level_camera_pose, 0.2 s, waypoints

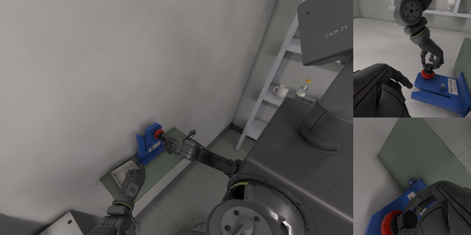R -17 576 558, -75 0 66, 20 96 22, 23, tips 12 22 104, 20 57 105, 5 58 105, -9 36 47, -18 35 43. L -114 570 343, -25 58 78, -54 58 -61, 44, tips 13 0 105, 13 -78 106, 5 -37 62, -9 -34 56, -18 -33 50. Base. Camera 715, 5 62 78, 100 -7 0
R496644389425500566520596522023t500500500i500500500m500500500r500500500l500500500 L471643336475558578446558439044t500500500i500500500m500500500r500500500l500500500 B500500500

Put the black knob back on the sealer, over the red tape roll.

R496644389425499566489599489008t500517495i499491498m500490496r500499500
